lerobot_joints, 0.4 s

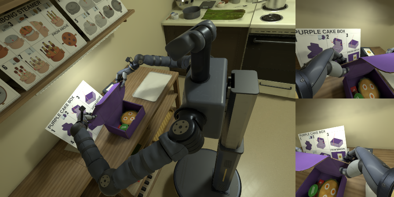R joints 38 47 -27 105 62 -56 60, 608 -186 213, 13 73 -67, 98 -18 0, 18, tips 16 30 125, 21 61 126, 4 64 125, -12 62 122, -27 69 109. L joints 70 41 -68 80 98 -42 33, 657 92 213, -13 -73 -67, -98 17 0, 5, tips 15 -37 125, 21 -59 125, 4 -56 126, -12 -57 122, -28 -59 109. Torso joints 737. Base. Camera -16 562 950, 36 -62 -70, -93 -31 -20
{"right_j1.pos": 37.7, "right_j2.pos": 46.9, "right_j3.pos": -27.2, "right_j4.pos": 105.0, "right_j5.pos": 62.4, "right_j6.pos": -56.5, "right_j7.pos": 59.6, "right_grip.pos": 18, "right_thumb_x.pos": 15.5, "right_thumb_y.pos": 29.8, "right_thumb_z.pos": 124.8, "right_index_x.pos": 21.0, "right_index_y.pos": 61.3, "right_index_z.pos": 125.7, "right_middle_x.pos": 3.6, "right_middle_y.pos": 63.6, "right_middle_z.pos": 125.4, "right_ring_x.pos": -12.4, "right_ring_y.pos": 62.3, "right_ring_z.pos": 122.1, "right_little_x.pos": -27.1, "right_little_y.pos": 68.8, "right_little_z.pos": 109.3, "left_j1.pos": 70.3, "left_j2.pos": 41.0, "left_j3.pos": -68.1, "left_j4.pos": 80.4, "left_j5.pos": 98.0, "left_j6.pos": -42.0, "left_j7.pos": 32.7, "left_grip.pos": 6, "left_thumb_x.pos": 15.1, "left_thumb_y.pos": -36.9, "left_thumb_z.pos": 124.7, "left_index_x.pos": 20.9, "left_index_y.pos": -58.6, "left_index_z.pos": 125.4, "left_middle_x.pos": 4.2, "left_middle_y.pos": -56.3, "left_middle_z.pos": 125.5, "left_ring_x.pos": -12.4, "left_ring_y.pos": -57.0, "left_ring_z.pos": 121.8, "left_little_x.pos": -27.9, "left_little_y.pos": -58.9, "left_little_z.pos": 109.2, "t1.pos": 737.2, "forward.pos": 0.0, "left.pos": 0.0, "turn_left.pos": 0.0}

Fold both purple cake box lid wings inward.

{"right_j1.pos": 35.0, "right_j2.pos": 46.5, "right_j3.pos": -26.6, "right_j4.pos": 111.6, "right_j5.pos": 49.5, "right_j6.pos": -59.2, "right_j7.pos": 74.1, "right_grip.pos": 2, "right_thumb_x.pos": 14.9, "right_thumb_y.pos": 38.8, "right_thumb_z.pos": 124.8, "right_index_x.pos": 21.0, "right_index_y.pos": 51.7, "right_index_z.pos": 125.8, "right_middle_x.pos": 3.6, "right_middle_y.pos": 55.5, "right_middle_z.pos": 125.5, "right_ring_x.pos": -12.4, "right_ring_y.pos": 52.6, "right_ring_z.pos": 121.1, "right_little_x.pos": -27.0, "right_little_y.pos": 60.3, "right_little_z.pos": 109.3, "left_j1.pos": 71.8, "left_j2.pos": 44.8, "left_j3.pos": -72.8, "left_j4.pos": 89.4, "left_j5.pos": 82.5, "left_j6.pos": -36.3, "left_j7.pos": 54.9, "left_grip.pos": 0, "left_thumb_x.pos": 15.1, "left_thumb_y.pos": -38.5, "left_thumb_z.pos": 124.1, "left_index_x.pos": 20.9, "left_index_y.pos": -50.8, "left_index_z.pos": 125.5, "left_middle_x.pos": 4.1, "left_middle_y.pos": -54.2, "left_middle_z.pos": 125.0, "left_ring_x.pos": -12.5, "left_ring_y.pos": -53.4, "left_ring_z.pos": 122.0, "left_little_x.pos": -28.0, "left_little_y.pos": -52.4, "left_little_z.pos": 109.2, "t1.pos": 737.2, "forward.pos": 0.0, "left.pos": 0.0, "turn_left.pos": 0.0}
